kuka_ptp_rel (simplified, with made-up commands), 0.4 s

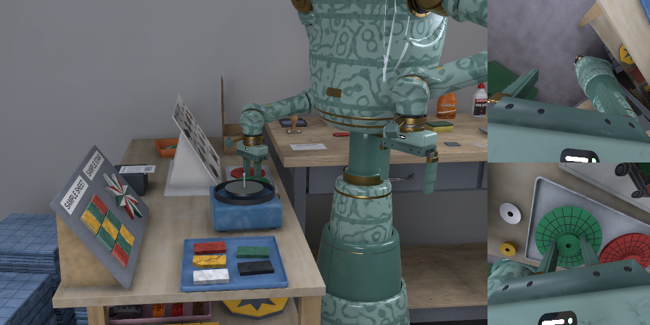R joints -19 -4 13 100 152 95 -45, 220 -292 36, 1 0 -100, 5 -100 0, 40. L joints 15 76 -47 121 85 -84 68, 280 374 220, 0 0 -100, 0 -100 0, 110. Torso joints 564. Base. Camera 1246 1110 622, -55 -78 -29, -81 58 -1

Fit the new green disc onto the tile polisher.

R: PTP_REL {A1 -3.08, A2 6.30, A3 -4.88, A4 16.84, A5 -5.15, A6 19.78, A7 -6.09}
R: GRIP(30.2)
L: PTP_REL {A1 0.06, A2 -0.08, A3 0.00, A4 -0.04, A5 0.04, A6 -0.11, A7 0.03}
